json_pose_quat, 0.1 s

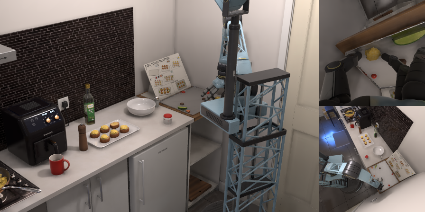R 680 -282 29, 20 -4 -98, 13 99 -1, 56, tips 0 -41 176, 30 122 159, 0 38 178, -30 124 157. Camera -1778 1578 1354, 80 -43 -42, -48 -88 0
{"arm": {"position": [0.680, -0.282, 0.029], "rotation": [0.103, 0.066, 0.992, -0.011], "gripper": 0.056, "thumb": [0.000, -0.041, 0.176], "index": [0.030, 0.122, 0.159], "middle": [0.000, 0.038, 0.178], "ring": [-0.030, 0.124, 0.157]}}

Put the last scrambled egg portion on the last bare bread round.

{"arm": {"position": [0.680, -0.281, 0.028], "thumb": [0.000, -0.039, 0.176], "index": [0.030, 0.125, 0.157], "middle": [0.000, 0.037, 0.178]}}
